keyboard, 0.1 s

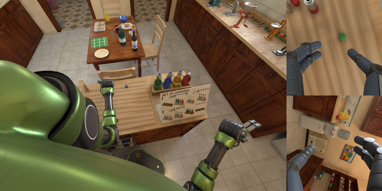R 605 633 166, 94 24 25, 12 -90 41, 80, tips 0 -49 146, 12 48 147, -12 48 147. L -327 810 543, -43 90 3, 19 6 98, 54, tips 0 36 146, 12 -34 146, -12 -34 147. Base. Camera 964, 0 85 53, 100 0 0

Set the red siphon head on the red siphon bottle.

L> a20 f2 s11 i1 q1 j2
